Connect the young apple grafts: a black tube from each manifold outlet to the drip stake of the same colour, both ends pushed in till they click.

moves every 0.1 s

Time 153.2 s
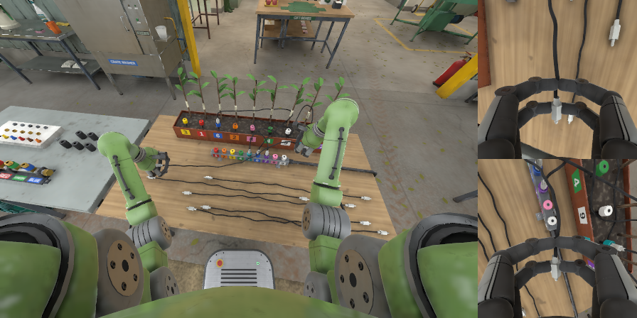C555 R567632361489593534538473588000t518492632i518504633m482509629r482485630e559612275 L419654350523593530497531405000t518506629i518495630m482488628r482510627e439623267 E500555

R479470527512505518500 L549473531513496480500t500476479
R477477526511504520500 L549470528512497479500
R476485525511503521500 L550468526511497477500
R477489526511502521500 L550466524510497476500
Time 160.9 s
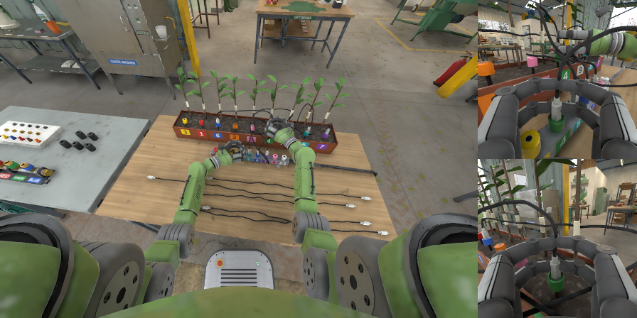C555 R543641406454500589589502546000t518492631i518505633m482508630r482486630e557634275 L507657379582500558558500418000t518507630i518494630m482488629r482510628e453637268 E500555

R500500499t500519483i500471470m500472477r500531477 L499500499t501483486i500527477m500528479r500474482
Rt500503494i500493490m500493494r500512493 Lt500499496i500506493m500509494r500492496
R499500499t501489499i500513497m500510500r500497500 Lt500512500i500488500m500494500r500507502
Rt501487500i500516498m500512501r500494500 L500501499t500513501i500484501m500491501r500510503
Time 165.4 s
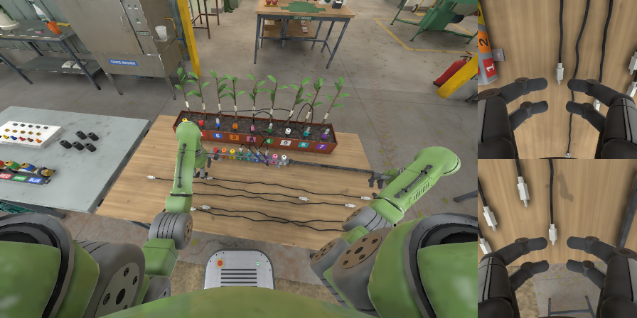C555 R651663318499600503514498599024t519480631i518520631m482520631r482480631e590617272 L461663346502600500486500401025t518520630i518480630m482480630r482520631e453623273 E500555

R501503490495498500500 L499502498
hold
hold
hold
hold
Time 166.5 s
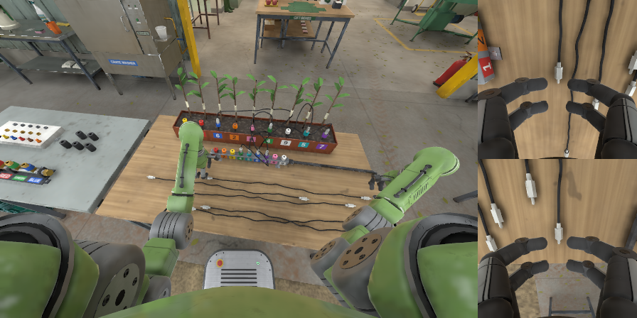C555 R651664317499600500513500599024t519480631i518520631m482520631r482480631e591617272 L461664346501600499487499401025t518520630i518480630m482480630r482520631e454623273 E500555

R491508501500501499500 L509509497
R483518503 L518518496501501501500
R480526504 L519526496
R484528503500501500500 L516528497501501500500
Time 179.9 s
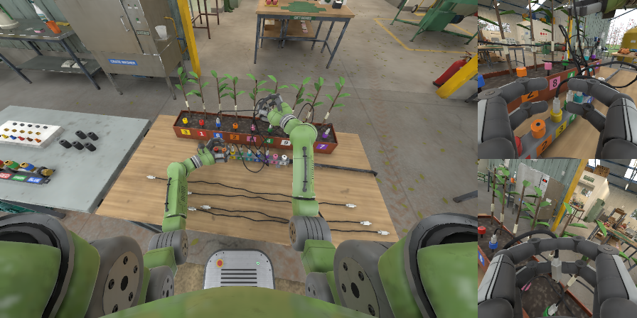C555 R530607399458511590580458543000t518495628i518504629m482510627r482487629e553627271 L487647374582499558558499418024t518520631i518480631m482480630r482521630e449638262 E500555

L497439496500502500500
L498437502502500504500
L494439507504499508500
L486450513508498514500
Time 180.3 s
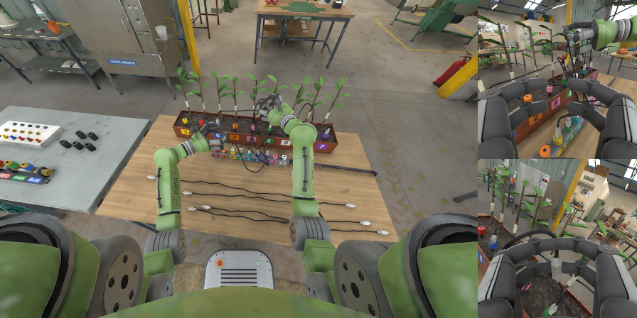C555 R530607400458511590580458543000t518495628i518504629m482510627r482487629e553627271 L485622374582502558557504418024t518520631i518480631m482480630r482521630e448634263 E500555

L478464519510497520500
Ri500466465 L473479521511497523500
L471489521510497524500
L470498520509497524500
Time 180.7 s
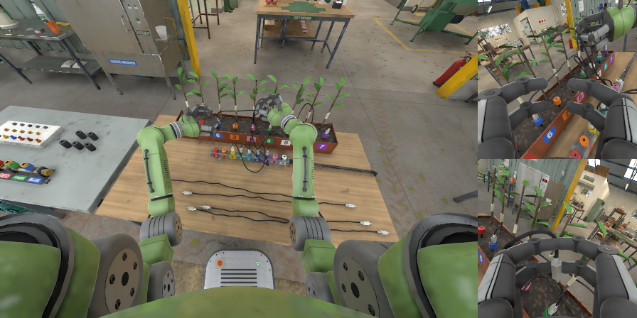C555 R530607399458511590580458543000t518495628i518504629m482510627r482487629e553627271 L475612383576518562554534423024t518520631i518480631m482480630r482521630e445628274 E500555

L468502518509498525500
L467505515508499525500
L466507513507498525500
L465509510506498526500
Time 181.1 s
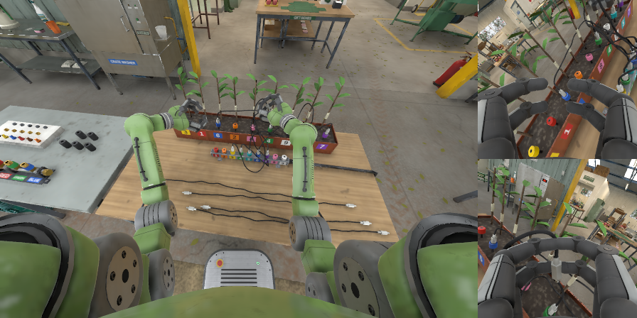C555 R530607399458511590580458543000t518495628i518504629m482510627r482487629e553627271 L461615390565536567539559430024t518520631i518480631m482480630r482521630e441624281 E500555

L464511506505498526500
L465514502504498526500
L466517498503498526500
L466518494503498526500
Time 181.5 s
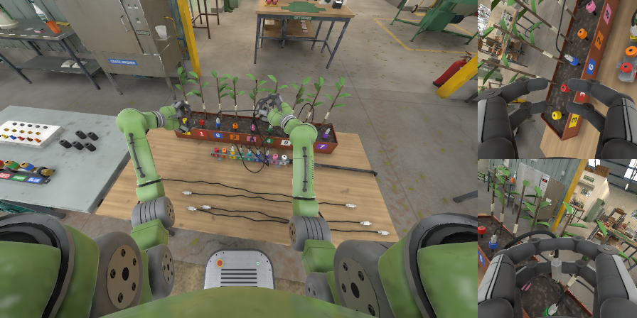C555 R530607399458511590580458543000t518495628i518504629m482510627r482487629e553627271 L445621392547553571515574435024t518520631i518480631m482480630r482521630e438623282 E500555

L467519490502499526500
L466516489502499527500
L464511490502499527500
L461504492502499526500
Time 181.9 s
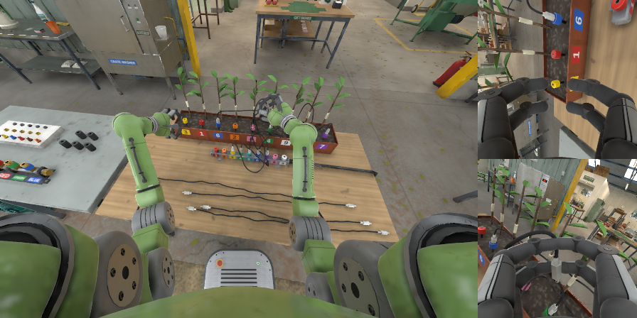C555 R530607399458511590580458543000t518495628i518504629m482510627r482487629e553627271 L430628389524564573487577438024t518520631i518480631m482480630r482521630e439625279 E500555

L459498494501499526500
L458491495501498526500
L457486495501498527500
L456479496501499527500
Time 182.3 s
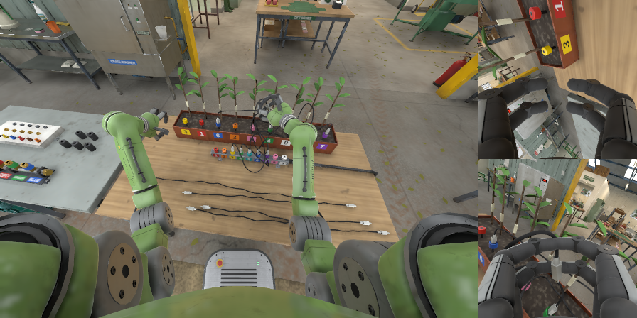C555 R530607399458511590580458543000t518495628i518504629m482510627r482487629e553627271 L411626387498566575460568439024t518520631i518480631m482480630r482521630e437625279 E500555

L455475496501499526500
L456472496501498525500
L460472496500498523500
L467475496499498519500
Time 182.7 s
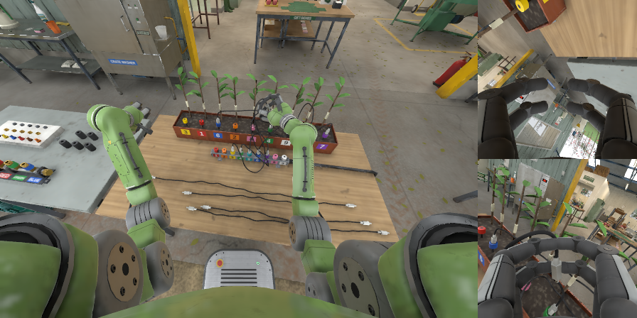C555 R530607399458511590580458543000t518495629i518504629m482510627r482487629e553627271 L392615386474561575439550438024t518520631i518480631m482480630r482521630e434623282 E500555

Rt500522480 L475481496499498514500
L487489497500499508500
hold
hold
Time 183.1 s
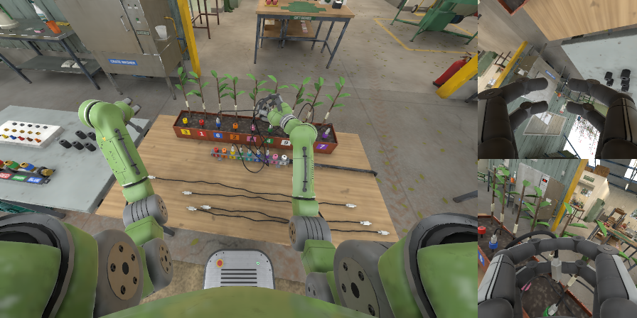C555 R530607399458511590580458543000t518495628i518504629m482509627r482487629e553627271 L385610385465557574434541437024t518520631i518480631m482480630r482521630e433622284 E500555

L501499499
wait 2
B500502503
B502510514
B504522530
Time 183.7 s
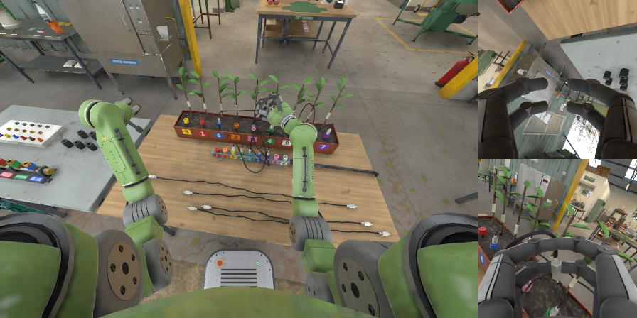C555 R530607399458511590580458543000t518495628i518504629m482509627r482487629e551627271 L384610385465557574434541437024t518520631i518480631m482480630r482521630e431622284 E500555

B506535546
B506544558
B507551567
B507554572
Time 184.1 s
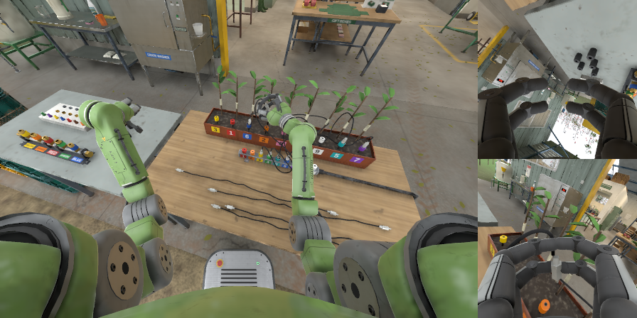C555 R529607399458511590580458543000t518495628i518504629m482509627r482487629e552627270 L384611384465558574434541437024t518520631i518480631m482480630r482521630e432622283 E500555

L502497496500500500500 B507555573
B506553571
B506548564
B506539553
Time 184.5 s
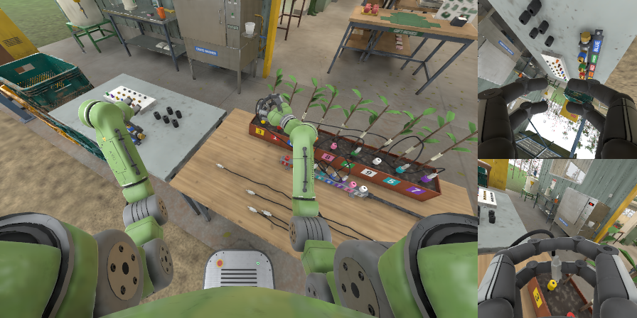C555 R531607399458511590580457543000t518495628i518504629m482509627r482487629e554627270 L385610384465558574434541437024t518520631i518480631m482480630r482521630e434622283 E500555

B505529540
B503518525
hold
hold
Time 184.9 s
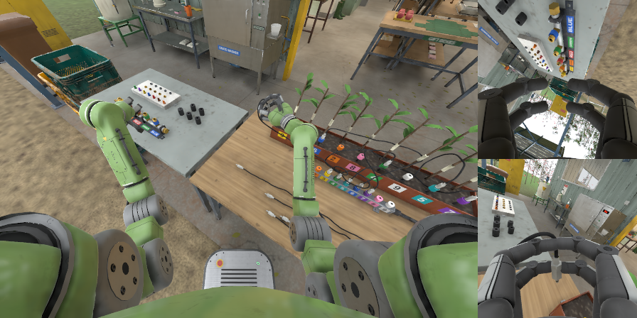C555 R532607399458511590580457543000t518495628i518504629m482509627r482487629e555627270 L386611384466558574434541437024t518520631i518480631m482480630r482521630e435622283 E500555

hold
R501500499500500501500
L496501500
R496499500
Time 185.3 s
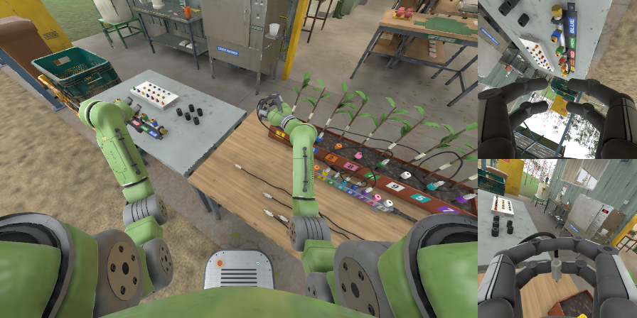C555 R530607399458511590580458543000t518495628i518504629m482509627r482487629e552627271 L385610385465558574434541437024t518520631i518480631m482480630r482521630e432622284 E500555

hold
hold
hold
hold
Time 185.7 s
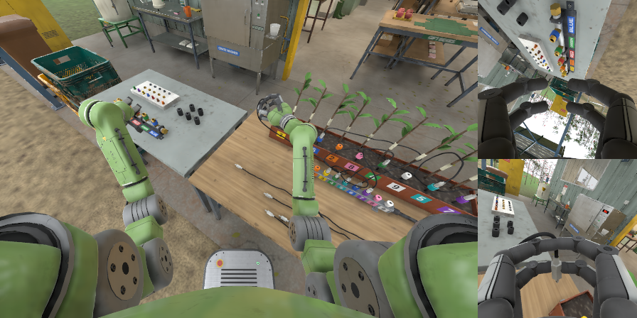C555 R530607399458511590580458543000t518495628i518504629m482509627r482487629e553627271 L385610385465558574434541437024t518520631i518480631m482480630r482521630e433622284 E500555

hold
hold
R513500506499504505500
R527501514498507511500
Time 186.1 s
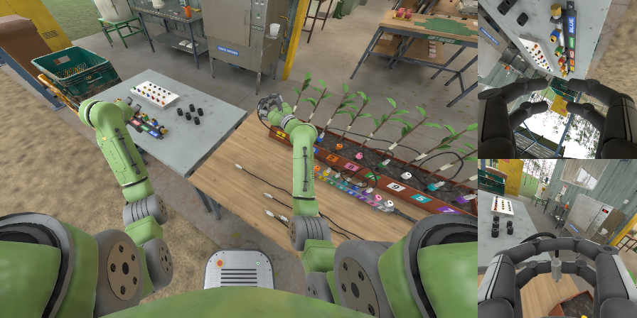C555 R532607400459510591582460541000t518495628i518504629m482509627r482487629e553627271 L385610385465558574434541437024t518520631i518480631m482480630r482521630e433622284 E500555

R540504521497510515500
R548506524497513518500
R552501523498514519500
R552499520500514518500
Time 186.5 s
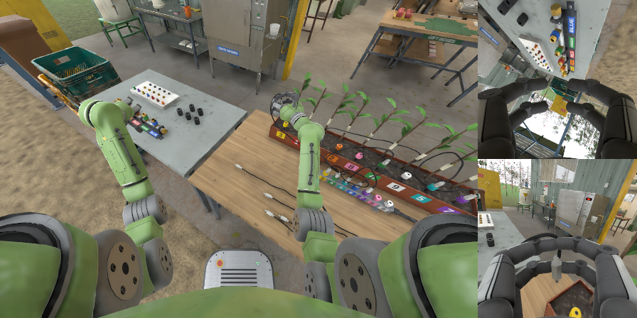C555 R551609410472506596594483528000t518495629i518505630m482510627r482487629e557625276 L385610385465558574434541437024t518520631i518480631m482480630r482521630e433622284 E500555

R546509516502511515500i500466464
R537528511502509512500i500465462
R524542506502506507500
R513547503501504503500
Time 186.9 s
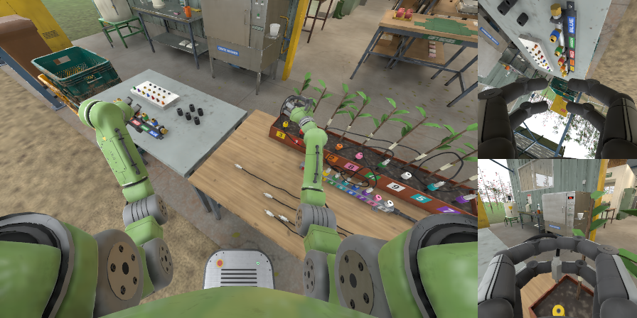C555 R566618416484500599599499516000t518494629i518505631m482510627r482487629e560628279 L385610385465558574434541437024t518520631i518480631m482480630r482521630e433622284 E500555

R506541500500503501500t501523479
R504531499
R502517499499501500500
Rr500536469
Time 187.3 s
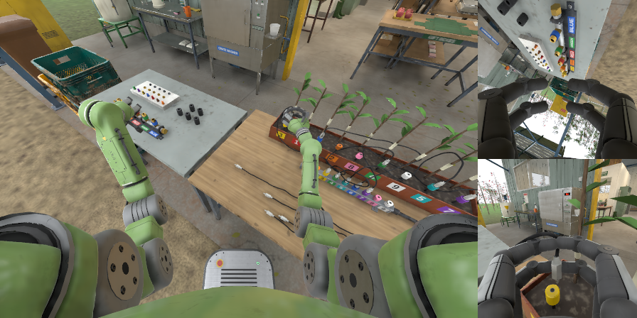C555 R569632416486500599599500514000t518494629i518505631m482510627r482487629e560633279 L385610385465558574434541437024t518520631i518480631m482480630r482521630e433622284 E500555

hold
Rr500536468
Rm500466471
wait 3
R500498499
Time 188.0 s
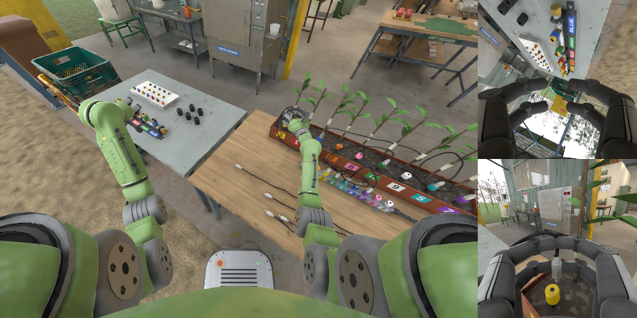C555 R568632416487500599599500513000t518494629i518505631m482510627r482488630e560632279 L385610385465558574434541437024t518520631i518480631m482480630r482521630e433622284 E500555

hold
hold
hold
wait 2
Rt500524478
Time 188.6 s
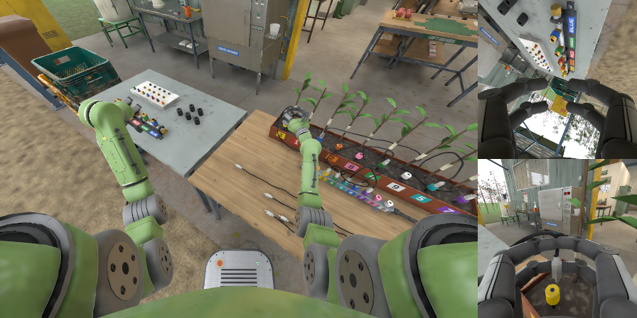C555 R568631416487500599599500513000t518494629i518505631m482510627r482488630e560632279 L385610385465558574434541437024t518520631i518480631m482480630r482521630e433622284 E500555

hold
hold
R497503499502500500500
R495507500504500499500
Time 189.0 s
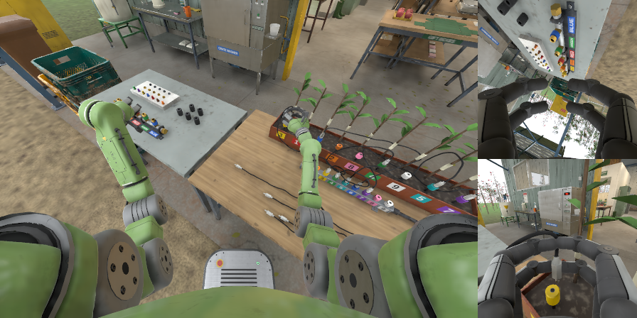C555 R568632416487499599599500513000t518494629i518505631m482510627r482488630e560633279 L385610385465558574434541437024t518520631i518480631m482480630r482521630e433622284 E500555

R494510500505500499500
R495509500505500499500
R498509499
R500508499
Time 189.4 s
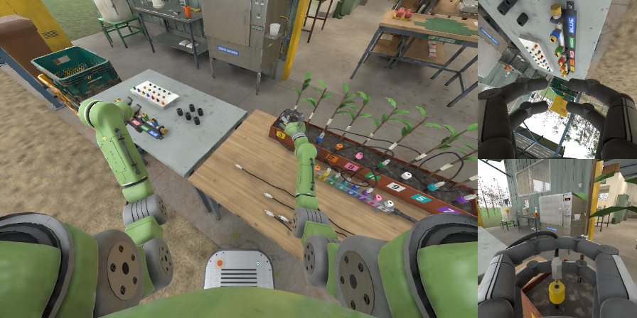C555 R566636417487494599599498513000t518494629i518505631m482510627r482488630e559636279 L385610385465558574434541437024t518520631i518480631m482480630r482521630e433622284 E500555

R500508498
R500507498
R500507498
R501509498t501524479
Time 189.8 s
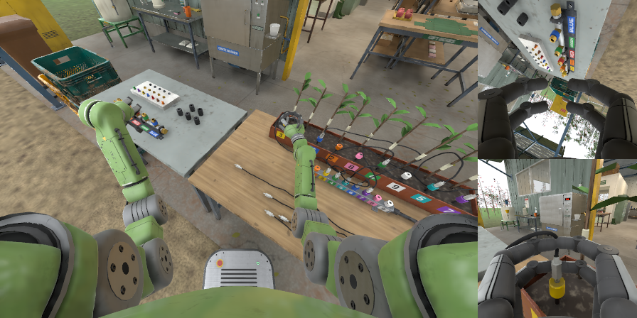C555 R566639417487493599599498513000t518494629i518505631m482510627r482488630e559637279 L385610385465558574434541437024t518520631i518480631m482480630r482521630e433622284 E500555

R501511498
R501513498
R501513498t501524478r500536467
hold
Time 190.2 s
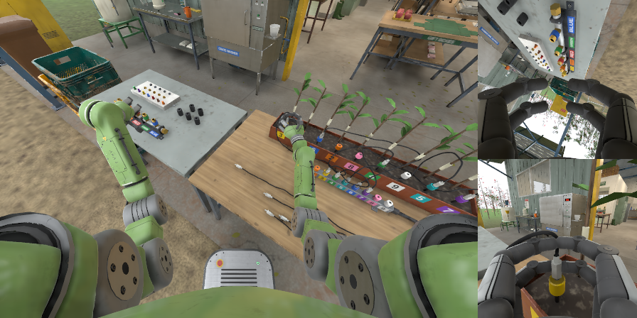C555 R566640417486492599599498513000t518494630i518505631m482510628r482487630e559637281 L385610385465558574434541437024t518520631i518480631m482480630r482521630e433622285 E500555

Ri500465460
Rt500524478i500465461
hold
R501511497t499524479
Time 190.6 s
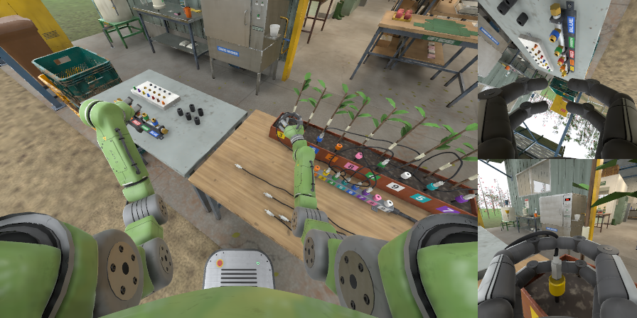C555 R566640418487493599599498513000t519494629i518505631m482510627r482487630e559637281 L385610385465558574434541437024t518520631i518480631m482480630r482521630e433622285 E500555

R501515497
R501519497
R501520497
hold
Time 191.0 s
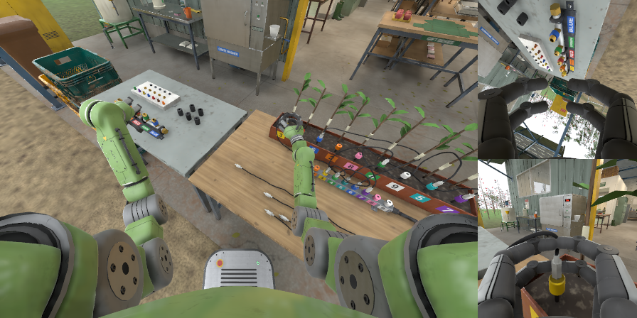C555 R566640418486492599599497513000t518494629i518505631m482510628r482488630e560637282 L385610385465558574434541437024t518520631i518480631m482480630r482521630e433622286 E500555

hold
Rt501524479
hold
R501514497
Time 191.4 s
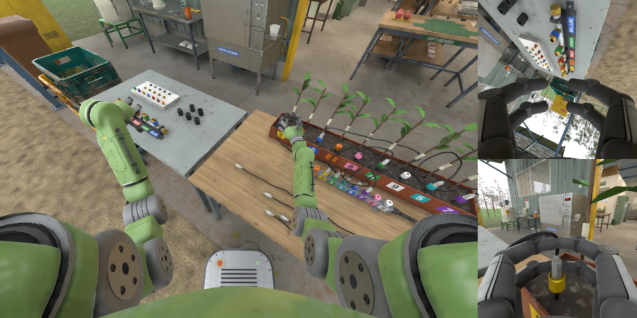C555 R566641418486492599599497513000t518494629i518505631m482510628r482488630e560637282 L385610385465558574434541437024t518520631i518480631m482480630r482521630e433622285 E500555

R501510497
R501504498
R501500498
R501496498
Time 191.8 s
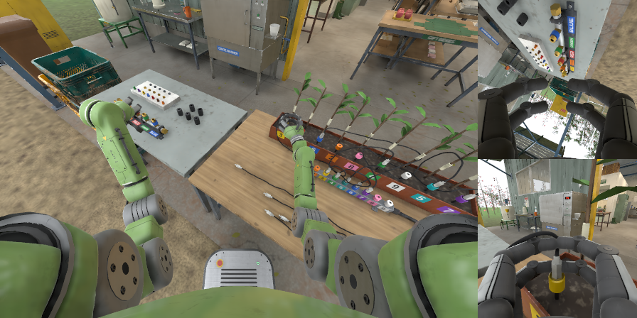C555 R566641417486494599599498513000t518494629i518505631m482510628r482488630e559637280 L385610385465558574434541437024t518520631i518480631m482480630r482521630e433622284 E500555

R501495498
hold
hold
R500498498
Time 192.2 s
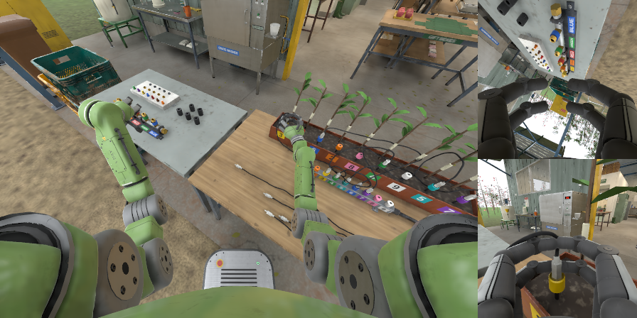C555 R566641416487494599599498513000t518494629i518505631m482510628r482488630e559637278 L385610384465558574434541437024t518520631i518480631m482480630r482521630e433622283 E500555

R500500498t500517485i500472472m500473480r500530476
Rt500502496i500492490m500490495r500512492
Rt500488501i500512499m500507502r500495500
Rt501486501i500516499m500511502r500492500
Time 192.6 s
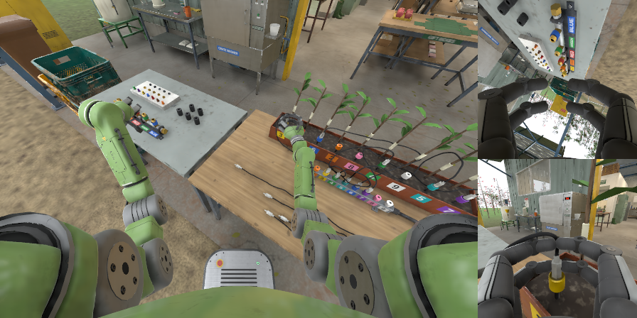C555 R566641416486493599599498513003t518489628i518507629m482513629r482485630e559637279 L385610384465558574434541437024t518520631i518480631m482480630r482521630e433622284 E500555

R500501499t501485503i500518501m500512503r500492500
R501501499t500489502i500516502
Rt500493501i500514502m500502501r500498500
Ri500513502r500501500
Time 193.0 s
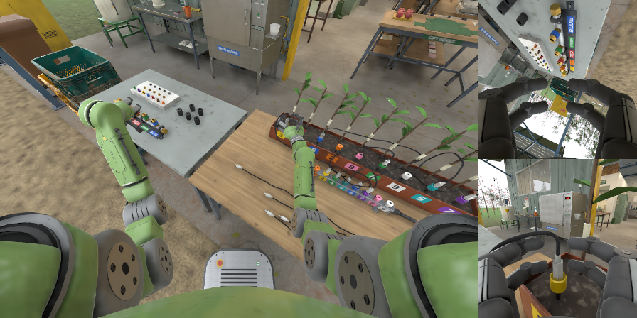C555 R566641416487493599599498513032t519475631i518523630m482522631r482479630e559637279 L385610385465558574434541437024t518520631i518480631m482480630r482521630e433622284 E500555

Rt500501500i500505502
Rt500504500i500497501m500499500
Rt500505499i500494500
Rt500504500i500494500
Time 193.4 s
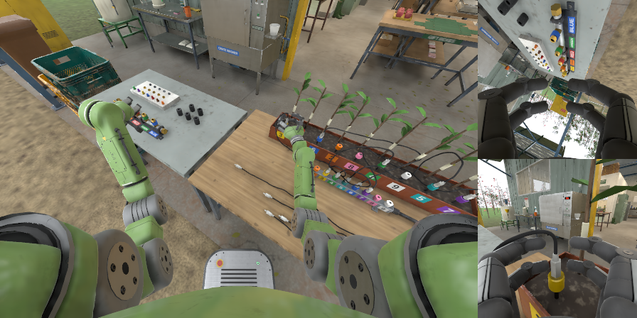C555 R566641416487494599599498513028t519479631i518523631m482521631r482480630e559637279 L385610385465558574434541437024t518520631i518480631m482480630r482521630e433622284 E500555

R500500498t500502500
hold
hold
R500499499
hold
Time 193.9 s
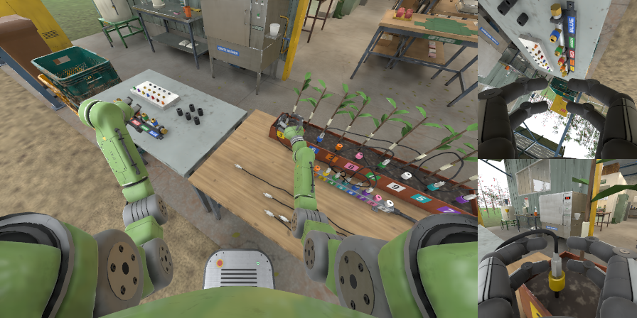C555 R566642416487494599599498513024t519480631i518520631m482521631r482480630e559637279 L385610385465558574434541437024t518520631i518480631m482480630r482521630e433622284 E500555

R501497491 L503502499499500499500
R503493475 L508507500498500497500
R503481466 L513512501497500495500
R499463467501497500500 L516514501497500493500
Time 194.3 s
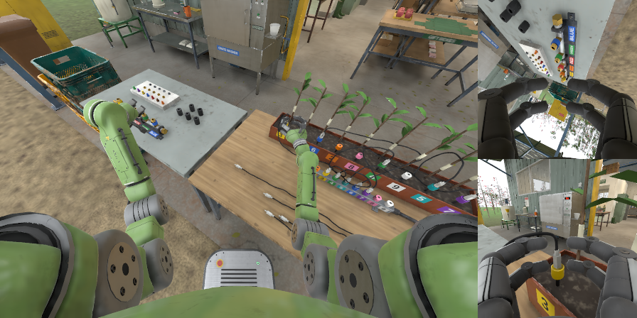C555 R567637407486494599599498514024t519480631i518520631m482521631r482480630e558639271 L389614385468562572436542435024t518520631i518480631m482480630r482521630e434622284 E500555

R498447476501497499500 L518516501496500493500
R502441485500499496500 L520519502495500492500
R512446492500501490500 L523521503494500491500
R524459493499503482500 L524521502493500491500
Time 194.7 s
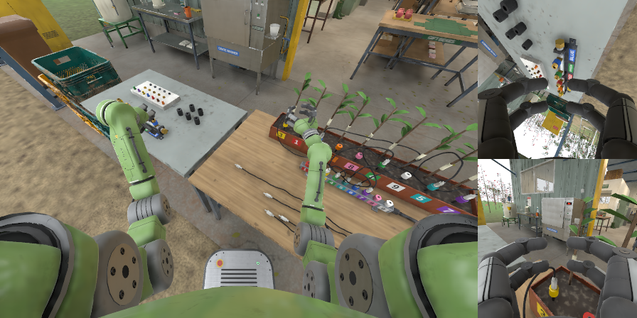C555 R569615401485496599598488515024t519480631i518520631m482521631r482480630e558635267 L398623386476570567442545432024t518520631i518480631m482480630r482521630e436622285 E500555

R532474492497504477500 L524521500493499492500
R535484490496504474500 L524520498493499492500
R536492489496504474500 L525520497493499492500
R536497489495504474500 L524519497492499492500
